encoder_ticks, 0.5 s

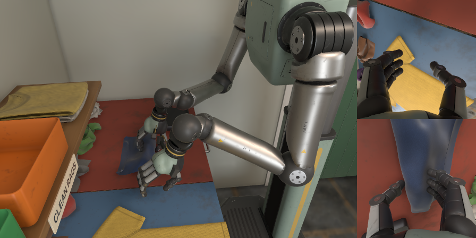R joints 15 6 -47 97 31 -92 18, 517 -26 833, 31 -2 -95, 95 -4 31, 47, tips 0 -35 146, 23 30 147, 0 30 147, -23 30 147. L joints -2 14 -16 122 61 -96 -25, 488 261 903, 42 -1 -91, -88 -27 -40, 59, tips 0 39 145, 23 -37 147, 0 -37 146, -23 -38 147. Torso joints 812. Base. Camera 444 830 1511, -5 -84 -54, -100 7 -3
2215,2115,1518,3155,2401,1006,2254,47,0,-35,146,23,30,147,0,30,147,-23,30,147,2029,2205,1865,3441,2738,957,1768,59,0,39,145,23,-37,147,0,-37,146,-23,-38,147,812,0,0,2048

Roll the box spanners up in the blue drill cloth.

2229,2101,1556,3165,2388,943,2229,56,0,-39,145,23,38,147,0,37,147,-23,37,147,2029,2205,1866,3441,2738,957,1767,60,0,40,145,23,-38,147,0,-38,147,-23,-38,147,812,0,0,2048
